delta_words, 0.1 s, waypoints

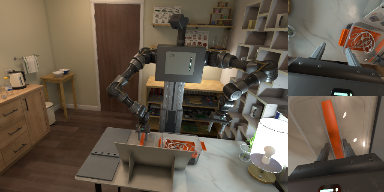R 16 804 1147, 0 100 0, -99 0 11, 44. L 487 596 966, -14 99 1, -99 -14 10, 65. Base. Camera 838, 1 36 93, 100 -3 0

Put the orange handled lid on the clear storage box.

R left 1 down 1 tipaway 0 L left 1 up 1 near 1 tipaway 0 B500500500
